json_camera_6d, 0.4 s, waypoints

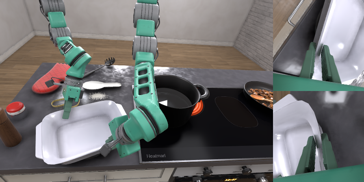R -288 110 631, -26 96 9, -48 -21 85, 15. L -97 192 555, -52 49 70, -39 -86 32, 14. Base. Camera 1457, 9 -78 -62
{"right": {"position": [-0.288, 0.110, 0.631], "rotation": [-0.835, -0.179, -0.520, -0.484, -0.211, 0.850], "gripper": 0.015}, "left": {"position": [-0.097, 0.192, 0.555], "rotation": [-0.760, 0.103, -0.642, -0.389, -0.864, 0.321], "gripper": 0.014}, "base": [0.000, 0.000, 0.000]}

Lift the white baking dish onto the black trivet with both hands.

{"right": {"position": [-0.290, 0.113, 0.633], "rotation": [-0.838, -0.183, -0.514, -0.470, -0.235, 0.851], "gripper": 0.045}, "left": {"position": [-0.099, 0.194, 0.559], "rotation": [-0.770, 0.086, -0.632, -0.378, -0.859, 0.344], "gripper": 0.045}, "base": [0.000, 0.000, 0.000]}
